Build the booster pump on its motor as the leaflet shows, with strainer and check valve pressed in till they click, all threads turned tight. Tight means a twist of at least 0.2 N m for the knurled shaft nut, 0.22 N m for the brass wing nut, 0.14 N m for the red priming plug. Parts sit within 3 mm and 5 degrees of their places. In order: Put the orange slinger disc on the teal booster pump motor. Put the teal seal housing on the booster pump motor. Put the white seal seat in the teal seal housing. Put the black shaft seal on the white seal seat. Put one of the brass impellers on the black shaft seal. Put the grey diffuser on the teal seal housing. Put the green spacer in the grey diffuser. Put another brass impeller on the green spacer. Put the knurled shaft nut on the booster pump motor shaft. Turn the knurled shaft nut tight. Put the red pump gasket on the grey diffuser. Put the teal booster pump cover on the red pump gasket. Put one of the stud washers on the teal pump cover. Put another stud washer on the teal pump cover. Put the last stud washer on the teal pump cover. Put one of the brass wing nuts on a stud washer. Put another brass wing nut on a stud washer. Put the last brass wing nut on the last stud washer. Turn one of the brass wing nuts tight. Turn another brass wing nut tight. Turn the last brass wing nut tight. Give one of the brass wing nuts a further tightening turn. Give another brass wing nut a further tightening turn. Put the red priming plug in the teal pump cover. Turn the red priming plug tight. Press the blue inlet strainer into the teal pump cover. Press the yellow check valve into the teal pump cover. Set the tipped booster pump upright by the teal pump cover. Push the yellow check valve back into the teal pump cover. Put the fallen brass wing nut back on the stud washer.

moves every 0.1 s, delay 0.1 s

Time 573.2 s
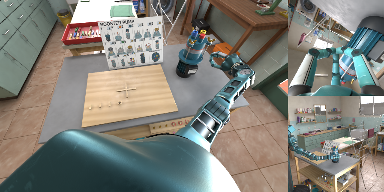C557 R603611392455524586411500454000t500492648i507504648m496502649e564600291 E534557

Rt500512492i484491487m519489484
Rt500506496i490494493m512493491
Rt500499500i497498499m504498498
Rt500494502i504502503m497501502
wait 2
Rt500510495i487493492m513493491
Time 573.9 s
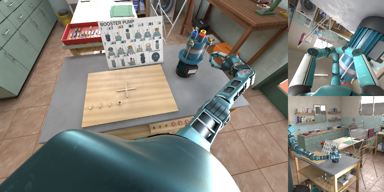C557 R603611392455524586411500454004t500488649i509505649m493504650e564600291 E534557

Rt500522487i473484478m527484477
Rt500528481i467481468m533481466
Rt500520487i474485476m527484474
Rt500513492i481489484m521488482
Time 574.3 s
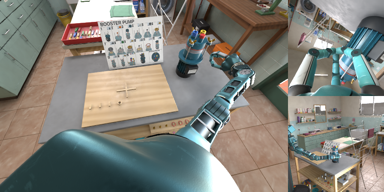C557 R603611392455524586411500454000t500493647i506503648m495503649e564600291 E534557

Rt500507496i488493491m514492490
Rt500501499i495497497m506496496
Rt500495502i503502502m498501501
Rt500495502i503502502m498501501
hold
Rt500505498i493496496m508496495
